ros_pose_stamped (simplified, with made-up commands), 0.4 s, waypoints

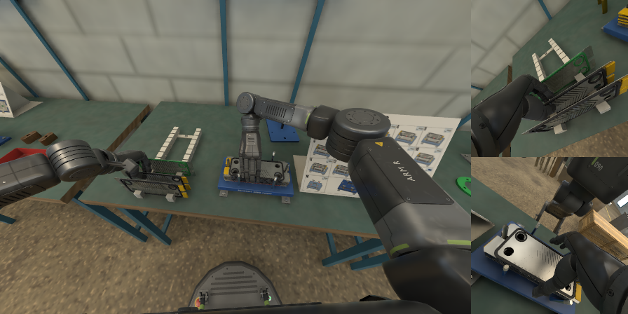R 454 -96 77, -3 -10 -99, -99 12 2, 96, tips 17 -16 121, 22 107 124, 4 113 122, -13 108 120, -28 107 100. L 426 299 85, 0 0 -100, -99 16 0, 0, tips 15 -40 124, 24 -54 125, 6 -54 125, -10 -40 64, -21 -39 57. Base. Head -3 46. Camera 90 -2 538, 67 -3 -75, -5 -100 0
right_pose: {position: {x: 0.4535, y: -0.0956, z: 0.0769}, orientation: {x: 0.664, y: -0.746, z: 0.027, w: 0.045}}
right_gripper: {position: 0.0960}
right_thumb: {thumb_x: 0.0171, thumb_y: -0.0158, thumb_z: 0.1205}
right_index: {index_x: 0.0218, index_y: 0.1067, index_z: 0.1238}
right_middle: {middle_x: 0.0037, middle_y: 0.1134, middle_z: 0.1225}
right_ring: {ring_x: -0.0133, ring_y: 0.1080, ring_z: 0.1198}
right_little: {little_x: -0.0279, little_y: 0.1073, little_z: 0.1003}
left_pose: {position: {x: 0.4260, y: 0.2991, z: 0.0845}, orientation: {x: 0.648, y: -0.761, z: 0.000, w: 0.003}}
left_gripper: {position: 0.0000}
left_thumb: {thumb_x: 0.0149, thumb_y: -0.0402, thumb_z: 0.1238}
left_index: {index_x: 0.0236, index_y: -0.0541, index_z: 0.1255}
left_middle: {middle_x: 0.0058, middle_y: -0.0542, middle_z: 0.1251}
left_ring: {ring_x: -0.0097, ring_y: -0.0404, ring_z: 0.0637}
left_little: {little_x: -0.0212, little_y: -0.0394, little_z: 0.0571}
base: {forward: 0.0000, left: 0.0000, turn_left: 0.000}
head: {pan: -0.047, tilt: 0.804}

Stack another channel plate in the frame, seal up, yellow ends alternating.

right_pose: {position: {x: 0.4535, y: -0.0956, z: 0.0868}, orientation: {x: 0.663, y: -0.747, z: 0.024, w: 0.039}}
right_thumb: {thumb_x: 0.0159, thumb_y: -0.0167, thumb_z: 0.1201}
right_index: {index_x: 0.0210, index_y: 0.1103, index_z: 0.1210}
right_middle: {middle_x: 0.0036, middle_y: 0.1121, middle_z: 0.1226}
right_ring: {ring_x: -0.0124, ring_y: 0.1122, ring_z: 0.1192}
right_little: {little_x: -0.0279, little_y: 0.1088, little_z: 0.0992}
left_pose: {position: {x: 0.4260, y: 0.2991, z: 0.0902}, orientation: {x: 0.648, y: -0.761, z: 0.001, w: 0.003}}
left_thumb: {thumb_x: 0.0170, thumb_y: -0.0588, thumb_z: 0.1158}
left_index: {index_x: 0.0217, index_y: -0.0439, index_z: 0.1215}
left_middle: {middle_x: 0.0056, middle_y: -0.0446, middle_z: 0.1203}
left_ring: {ring_x: -0.0097, ring_y: -0.0404, ring_z: 0.0595}
left_little: {little_x: -0.0208, little_y: -0.0397, little_z: 0.0540}
base: {forward: 0.0001, left: -0.0005, turn_left: 0.000}
